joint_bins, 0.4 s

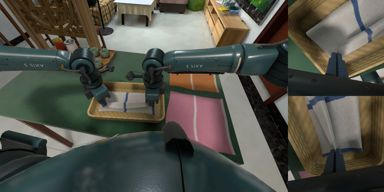R joints 91 6 -103 94 -90 78 -12, 394 46 36, 0 -1 -100, 99 15 0, 3. L joints 96 64 -110 127 -97 77 27, 347 247 38, -1 0 -100, -59 -81 1, 2. Torso joints 284. Base. Head 12 52. Camera 103 16 455, 60 13 -79, 21 -98 0

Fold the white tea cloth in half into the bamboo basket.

126 128 127 127 126 126 128 12 125 128 127 127 125 125 128 10 128 128 128 128 128 128
